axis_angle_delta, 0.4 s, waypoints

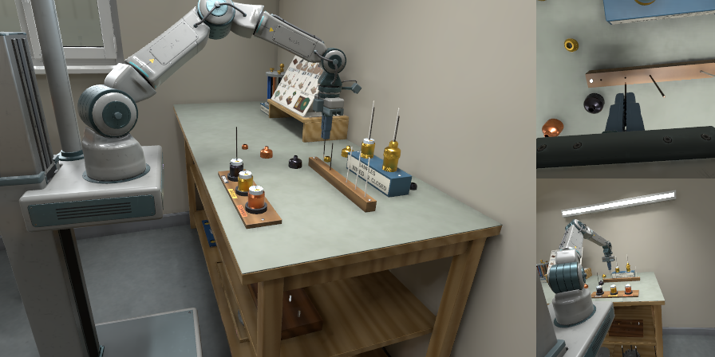R 676 62 132, 0 0 -100, 6 -100 0, 2. Base. Camera 215 -931 432, 25 89 -39, 97 -26 2

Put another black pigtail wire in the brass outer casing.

position: -12.1 -5.3 3.2; rotation: 0.40 0.91 -0.05 0.1; gripper: 0.0
base: 0.0 0.0 0.0
